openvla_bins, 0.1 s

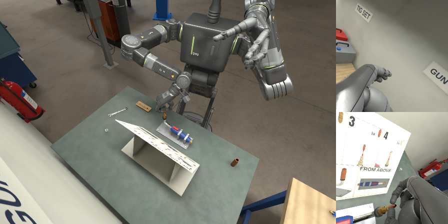R -22 -2 886, -1 62 78, -97 19 -16, 1, tips 17 34 106, 20 56 108, 6 45 63, -10 43 56, -22 41 51. L 169 -170 415, -84 55 -5, -47 -67 57, 96, tips 15 12 123, 21 -106 124, 4 -106 125, -13 -107 122, -28 -104 102. Base. Camera 878, 1 -62 -79

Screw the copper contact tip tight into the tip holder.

127 128 127 128 101 94 17 128 127 129 128 129 128 128 128 128 128 128 128 128 128 128 128 128 128 128 128 128 255 128 128 128 128 128 128 128 128 128 128 128 128 128 128 128 128 128 128
